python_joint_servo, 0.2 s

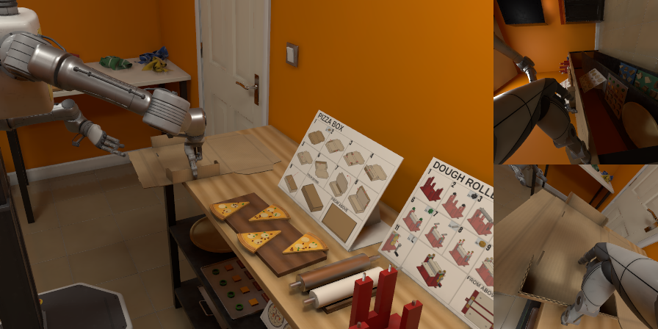R joints 58 46 -89 105 61 -40 3, 554 -102 23, -3 -17 -99, 26 95 -17, 71, tips 9 -6 133, 16 115 133, 6 47 80, -11 43 71. L joints -35 17 -10 131 72 -48 -128, 349 170 23, 83 -19 -52, 12 98 -17, 74, tips 9 10 133, 16 -112 134, 7 -47 80, -11 -43 71. Torso joints 893. Base. Camera 83 -1601 810, 38 81 -44, 91 -42 0
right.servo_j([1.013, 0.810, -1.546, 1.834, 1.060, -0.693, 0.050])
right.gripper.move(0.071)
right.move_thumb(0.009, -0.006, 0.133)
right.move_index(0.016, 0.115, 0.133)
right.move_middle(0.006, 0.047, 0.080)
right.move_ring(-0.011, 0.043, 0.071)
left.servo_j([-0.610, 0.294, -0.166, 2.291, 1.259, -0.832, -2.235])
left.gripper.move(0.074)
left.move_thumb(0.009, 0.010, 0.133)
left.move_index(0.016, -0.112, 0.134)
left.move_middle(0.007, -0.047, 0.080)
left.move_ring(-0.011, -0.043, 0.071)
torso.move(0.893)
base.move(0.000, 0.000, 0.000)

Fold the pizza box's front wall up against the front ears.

right.servo_j([1.027, 0.776, -1.576, 1.800, 1.074, -0.753, 0.057])
right.gripper.move(0.056)
right.move_thumb(0.009, -0.005, 0.133)
right.move_index(0.019, 0.106, 0.135)
right.move_middle(0.007, 0.047, 0.080)
left.servo_j([-0.584, 0.283, -0.168, 2.194, 1.313, -0.817, -2.326])
left.move_thumb(0.008, 0.010, 0.133)
torso.move(0.891)
